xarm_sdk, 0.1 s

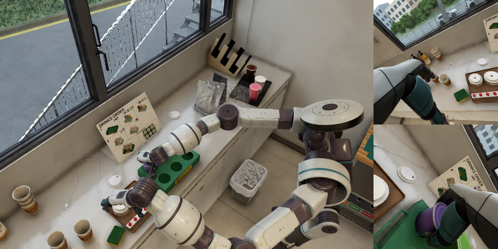R 932 68 115, -7 -33 -94, 96 -26 3, 72, tips 19 12 153, 30 104 155, 6 105 155. L 841 538 420, 0 0 -100, -100 0 0, 119, tips 22 14 152, 30 -130 154, 6 -130 154. Base. Camera 431 1090 1579, 18 -68 -71, -96 -27 1
right.set_servo_cartesian([932.0, 67.5, 114.6, 178.4, 19.8, 74.2])
right.set_gripper_position(512)
right.move_thumb(19.2, 12.3, 153.3)
right.move_index(29.7, 103.8, 155.0)
right.move_middle(5.6, 105.1, 154.5)
left.set_servo_cartesian([841.1, 537.9, 420.3, 179.7, -0.1, -90.1])
left.set_gripper_position(850)
left.move_thumb(21.5, 13.6, 151.9)
left.move_index(29.9, -129.6, 153.6)
left.move_middle(5.8, -130.1, 154.5)
base.move(0.0, 0.0, 0.0)

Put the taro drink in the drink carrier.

right.set_servo_cartesian([931.4, 66.7, 109.6, 178.5, 19.8, 74.4])
right.set_gripper_position(407)
right.move_thumb(21.2, 24.3, 152.3)
right.move_index(29.7, 95.8, 154.0)
right.move_middle(6.6, 100.1, 153.5)
left.set_servo_cartesian([841.1, 537.9, 421.1, 179.8, -0.1, -90.1])
base.move(-0.2, -0.1, 0.0)
